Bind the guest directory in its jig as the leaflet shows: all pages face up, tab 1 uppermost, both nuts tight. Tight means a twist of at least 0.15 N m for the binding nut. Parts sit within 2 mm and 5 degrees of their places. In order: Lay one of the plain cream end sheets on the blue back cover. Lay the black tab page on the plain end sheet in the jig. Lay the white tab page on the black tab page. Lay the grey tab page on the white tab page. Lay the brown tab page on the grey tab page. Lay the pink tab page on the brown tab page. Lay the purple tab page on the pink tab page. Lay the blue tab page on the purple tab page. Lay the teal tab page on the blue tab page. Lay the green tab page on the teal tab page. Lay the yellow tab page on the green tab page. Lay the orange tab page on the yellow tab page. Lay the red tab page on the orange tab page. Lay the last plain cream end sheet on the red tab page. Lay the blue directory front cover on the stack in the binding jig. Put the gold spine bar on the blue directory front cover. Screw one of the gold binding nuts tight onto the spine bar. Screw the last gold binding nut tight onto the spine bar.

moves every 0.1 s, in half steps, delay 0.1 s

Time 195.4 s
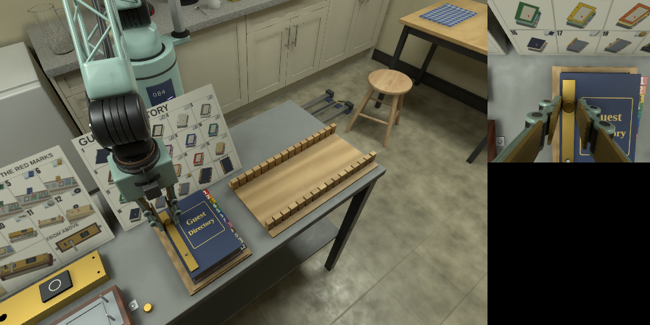C548 R441667352500600500587500549029e417505438

R500500500500418500500
R500500500500420500500
R500500500500422500500
R500500500500420500500
R500500500500420500500
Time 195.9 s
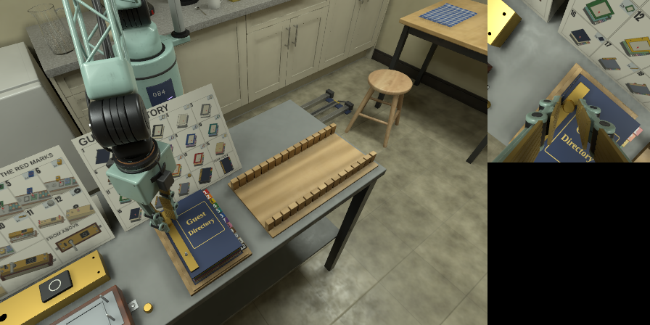C548 R441667352500600500532500595029e417505438

R500500500500420500500
R500500500500420500500
R500500500500420500500
R500500500500422500500
R500500500500420500500
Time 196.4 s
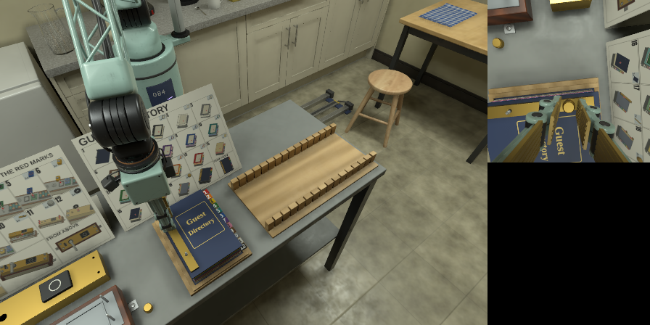C548 R441667352500600500465500594029e417505438

R500500500500420500500
R500500500500422500500
R500500500500422500500
R500500500500420500500
R500500500500420500500
